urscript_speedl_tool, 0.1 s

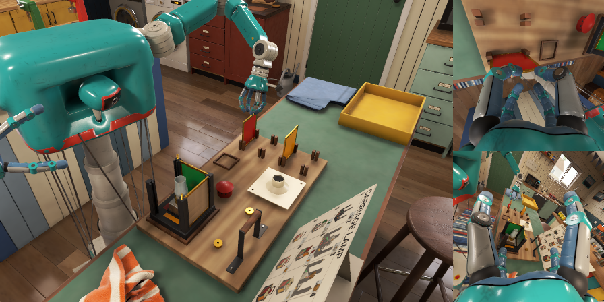R -340 354 500, 71 7 70, 66 26 -70, 126, tips 0 -73 123, 72 0 123, 0 72 123, -72 0 123. L 97 593 1043, -21 92 -33, 23 -28 -93, 30, tips 0 22 123, 22 0 123, 0 -21 123, -21 0 123. Camera 1628, 1 60 80, 100 -2 0

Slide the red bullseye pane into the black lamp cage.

speedl(in_tool([0.000, 0.000, 0.000, 0.00, 0.00, 0.00]), a=5) # right
rq_move(0) # right
set_thumb([0.000, 0.000, 0.000]) # right
set_index([0.000, 0.000, 0.000]) # right
set_middle([0.000, 0.000, 0.000]) # right
set_ring([0.000, 0.000, 0.000]) # right
speedl(in_tool([0.000, 0.000, 0.000, 0.00, 0.00, 0.00]), a=5) # left
rq_move(194) # left
set_thumb([0.000, 0.000, 0.000]) # left
set_index([0.000, 0.000, 0.000]) # left
set_middle([0.000, 0.000, 0.000]) # left
set_ring([0.000, 0.000, 0.000]) # left
